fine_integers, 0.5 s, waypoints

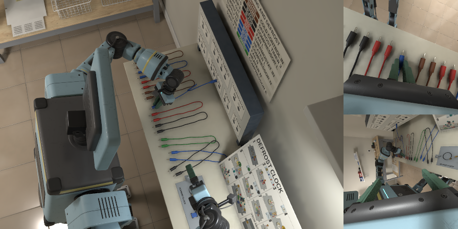R 407 -232 388, 2 84 -55, 23 -54 -81, 110. L 386 271 15, -49 -7 -87, -15 99 0, 11. Base. Camera 257 -527 1623, 10 41 -91, 96 -29 -2
40666,-23192,38763,-21400,-2397,-1527,11000,38589,27103,1540,1941,-26113,512,1130,0,0,0

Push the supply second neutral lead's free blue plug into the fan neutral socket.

40658,-23187,38773,-21399,-2402,-1536,11000,39925,26362,4726,4286,-25882,1132,0,21,1,-1
